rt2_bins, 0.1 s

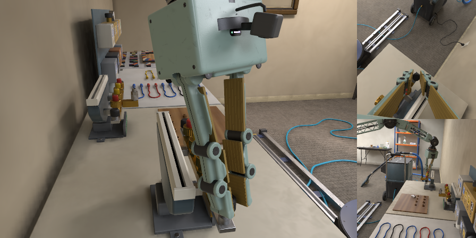R 1003 395 154, -13 23 -96, 86 50 0, 24. Base. Camera 1117 659 379, -15 -91 -39, -99 16 1

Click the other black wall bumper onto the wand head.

0 128 128 127 128 128 128 231 128 128 128
